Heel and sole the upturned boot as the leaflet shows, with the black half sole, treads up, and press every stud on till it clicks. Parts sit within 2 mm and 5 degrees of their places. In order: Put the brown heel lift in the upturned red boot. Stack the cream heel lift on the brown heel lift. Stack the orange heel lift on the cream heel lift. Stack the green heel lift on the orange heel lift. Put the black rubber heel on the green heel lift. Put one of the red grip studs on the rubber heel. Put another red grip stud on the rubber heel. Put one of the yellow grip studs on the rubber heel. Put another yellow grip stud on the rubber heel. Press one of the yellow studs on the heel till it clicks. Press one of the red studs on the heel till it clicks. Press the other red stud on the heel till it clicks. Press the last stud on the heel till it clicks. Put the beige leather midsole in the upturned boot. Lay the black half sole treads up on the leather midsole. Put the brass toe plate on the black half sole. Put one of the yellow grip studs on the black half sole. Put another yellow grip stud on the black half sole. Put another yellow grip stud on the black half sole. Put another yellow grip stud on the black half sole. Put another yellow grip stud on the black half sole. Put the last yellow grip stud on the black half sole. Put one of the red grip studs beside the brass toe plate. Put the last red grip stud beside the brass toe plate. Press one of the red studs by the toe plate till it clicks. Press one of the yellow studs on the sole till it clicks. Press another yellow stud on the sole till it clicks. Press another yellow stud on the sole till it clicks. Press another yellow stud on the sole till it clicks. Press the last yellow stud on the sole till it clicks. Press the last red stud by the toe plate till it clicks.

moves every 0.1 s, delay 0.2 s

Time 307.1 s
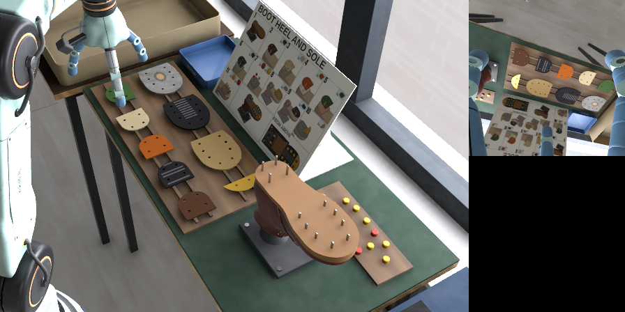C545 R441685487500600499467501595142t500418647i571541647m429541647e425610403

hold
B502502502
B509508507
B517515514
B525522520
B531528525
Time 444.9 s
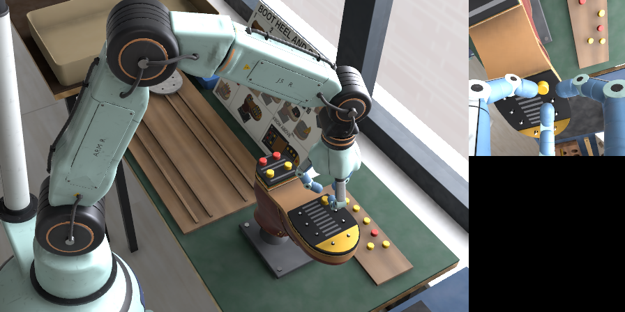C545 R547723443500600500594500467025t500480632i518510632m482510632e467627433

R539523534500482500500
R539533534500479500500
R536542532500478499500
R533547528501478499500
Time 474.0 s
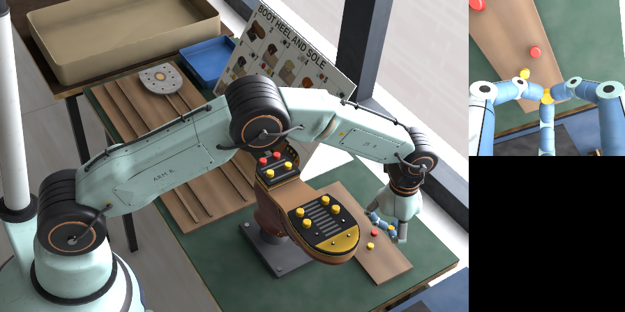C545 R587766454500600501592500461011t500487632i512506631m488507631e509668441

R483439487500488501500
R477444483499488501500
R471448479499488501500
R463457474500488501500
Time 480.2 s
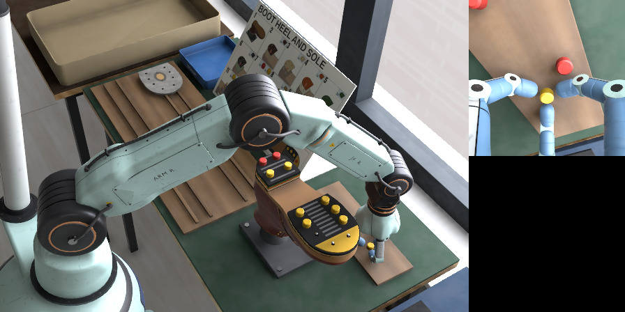C545 R578783453500600500589500454025t500479632i517510632m482511632e509669442

hold
Rt500503501i496498501m504498501
Rt500503501i496498501m503498501
Rt500503501m503498501
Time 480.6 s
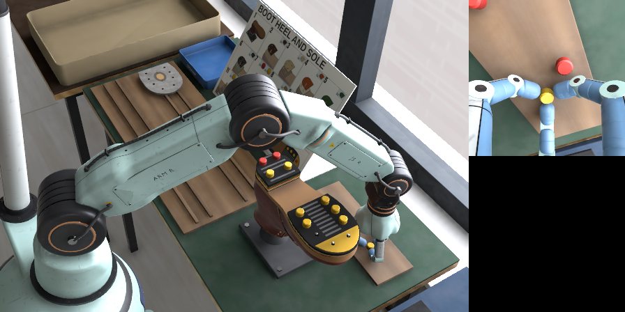C545 R578783453500600500589500454018t500483632i514508632m485509632e509669442

Rt500499500i500499500m500499500
Rt500501498i497498497m503498497
Rt500504497i493496495m507496495
Rt500506496i491495494m509495494
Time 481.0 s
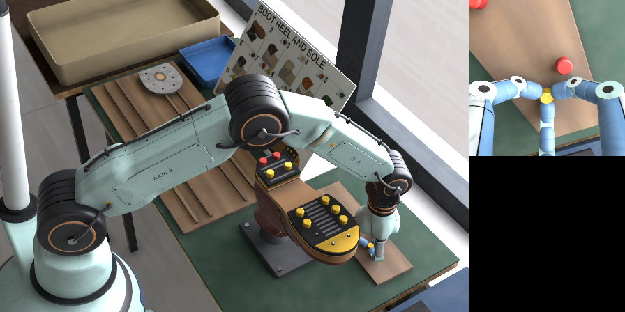C545 R579783453501600500589499454013t500485632i512507633m487508632e509668442

Rt500505497i492496495
Ri493496496m507496496
Rt500505498
hold
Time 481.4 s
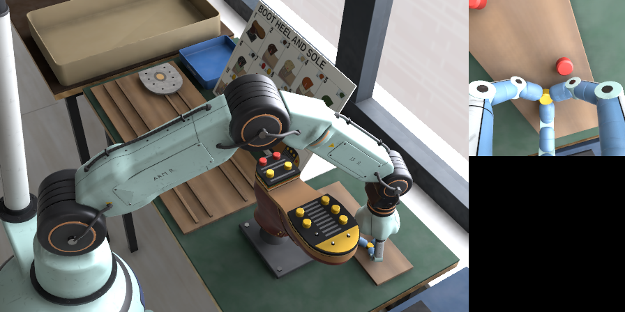C545 R578784453501600500589500454011t500485631i511506631m488507631e509669442

hold
R500491500
R501479500500499500500
R502464500500498500500
R503452499500497500500
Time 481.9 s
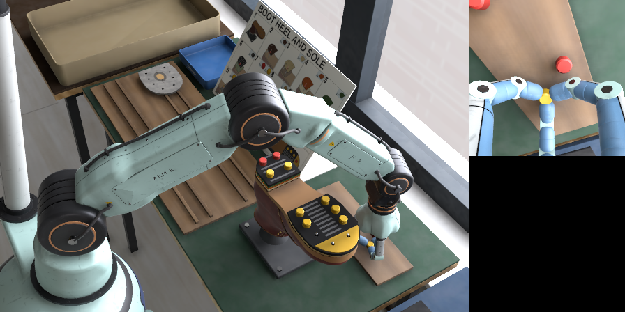C545 R579781453500600500589500454011t500485631i511506631m488507631e509668442

R502443497499495500500
R499440495499494501500
R494438492500493501500
R488441487500493501500
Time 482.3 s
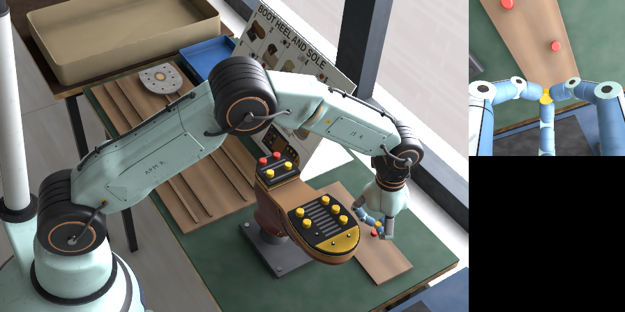C545 R579760452501600500591499459011t500485631i510506631m488507631e503658440

R481444482500493500500
R474449479500493500500
R466454474500493501500
R460462470499493501500
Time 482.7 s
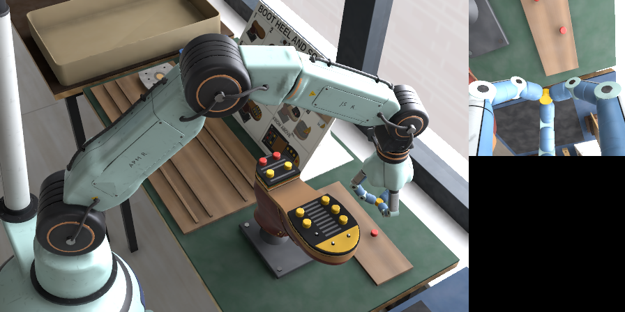C545 R573735446501600500595499469011t500486631i510506631m488507631e492645437

R455474466499493501500
R453485465500493501500
R454498467500494501500
R459508471499496501500
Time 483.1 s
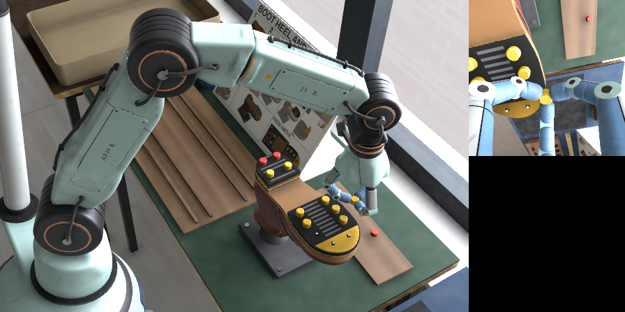C545 R555720433501600500598499480011t500486631i510506631m488507631e474630431

R471515480499497501500
R484516489
R493511495
hold
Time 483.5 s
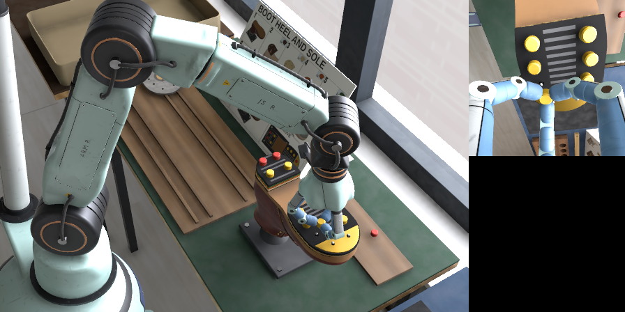C545 R540724422501600500599499486011t500485631i510506631m488507631e461624429

hold
hold
R501502500500500501500
R501504501
R501505501
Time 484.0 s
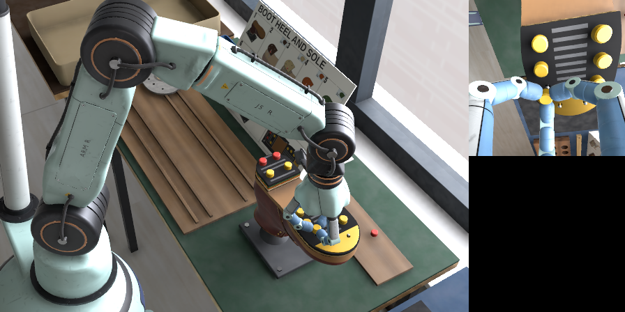C545 R539725421501600500599499486011t500485631i510506631m488507631e461624428

R500506500t500505497m507495496
R500506500
R500506500
hold
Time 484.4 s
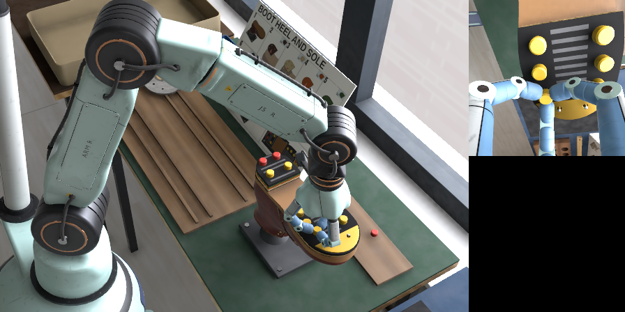C545 R539727422500600500599500486011t500485631i510506631m488507631e462624428

hold
hold
hold
Rt500504498i495497497m505496497
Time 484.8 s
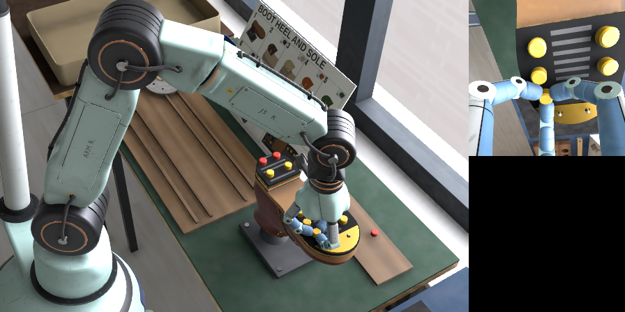C545 R539729422500600500599500486011t500485632i511506632m488507632e463625428

Rt500501499i498499499m502499499
Rt500499500i501500500m499501500
Rt500497500i503502500m497502500
Rt500495500i504502500m496502500
hold
Rt500498500
Rm497501501
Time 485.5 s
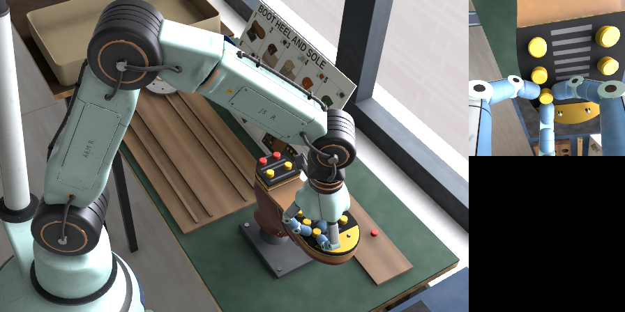C545 R539729422500600500599500486018t500481632i514508632m485508632e463625428

R500499500i503502500m496502501
R501492500t500499500m496503501
R502484502t500499501
R509480509m500501500
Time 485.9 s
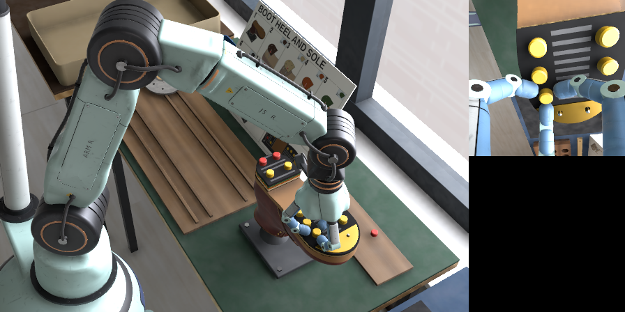C545 R539728422500600500599500486023t500480632i516509632m483509632e463624428

R519480518
R531486529
R540495538500501500500
R544506542
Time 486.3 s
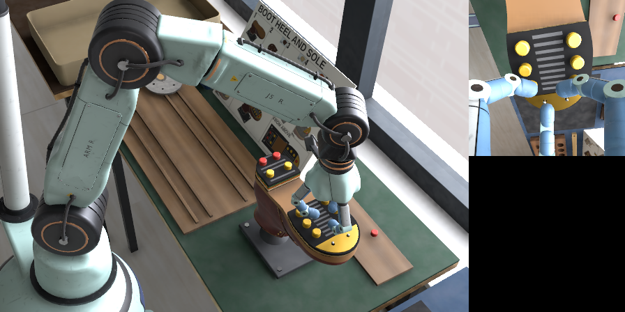C545 R545720427500600500599500486026t500479633i518510632m481511632e463625429

R544516541501501500500
R542526539501501500500
R538534536
R533543532500501499500
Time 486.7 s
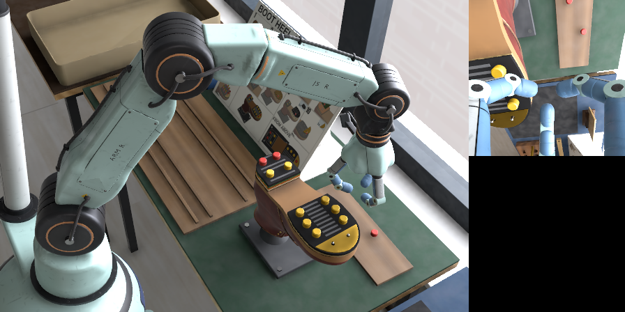C545 R564724444499600499599501484026t500479633i518510632m482511632e479634434

R529550528501502499500
R523555522
R518558516501501499500
R513559511
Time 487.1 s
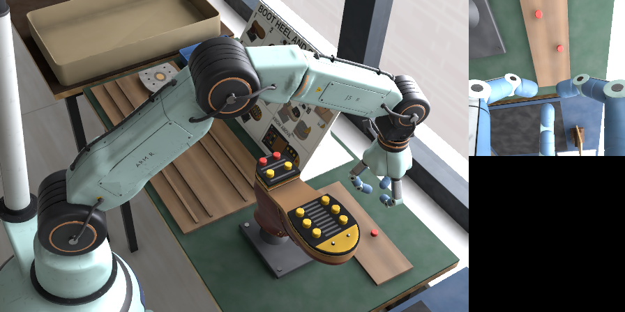C545 R577743458498600500598502482026t500479633i518510632m482511632e496650441

R508555507500501498500
R504545503
R501530500
R500516499
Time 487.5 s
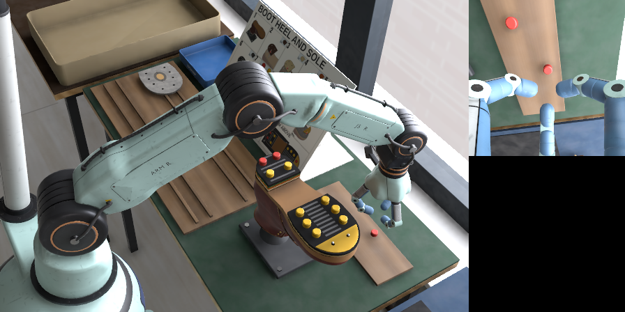C545 R582767462499600499598501481026t500479633i518510632m482511632e506664445

hold
hold
R500500500
R500502500
R500513500
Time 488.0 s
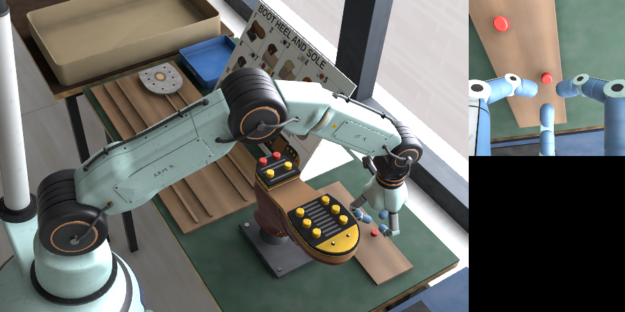C545 R582773462500600500598500481026t500479633i518510632m482511632e508668446

R500523500
R500525500
R499522500
R500513500
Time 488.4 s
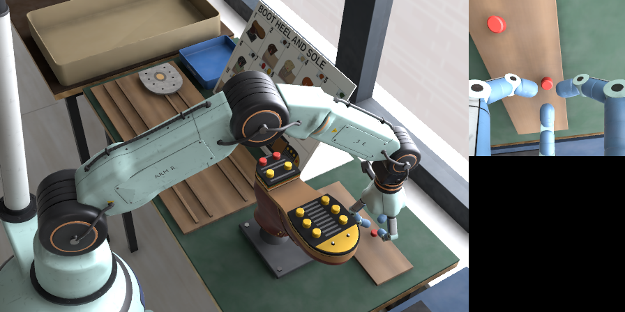C545 R582778462500600500598500481026t500479633i518510632m482511632e509671446

hold
hold
Rt500504501i496498501m503498501
hold
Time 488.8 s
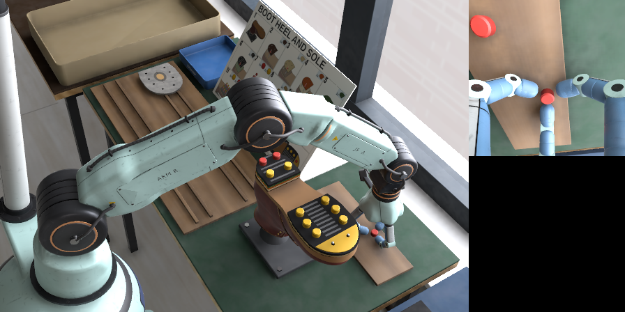C545 R582783462500600500598500481025t500480632i518510632m482511632e510674446

Rt500504501m504498501
Rt500504500i496498500m504498500
Ri496498500m504498500
Rt500503500i496498500m504498500
Rt500499500i499500500m501499500
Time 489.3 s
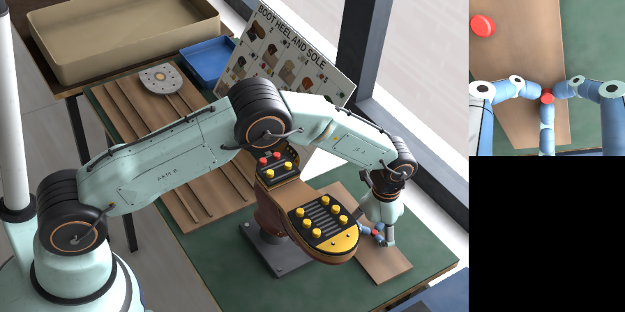C545 R582783462500600500598500481016t500484632i514508632m486509632e510674446

Rt500502498i496498497m504498497
Rt500504497i493496495m507496495
Rt500505496i492496494m508495494
Rt500505497i493496495m507496495
Rm507496496
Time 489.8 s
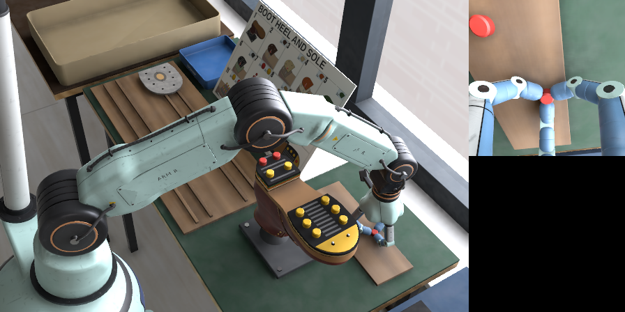C545 R582784462500600500598500481012t500486631i512506631m488507631e510674446

Rt500504498
Ri493497496
hold
R500499500
R500490500
R500477499
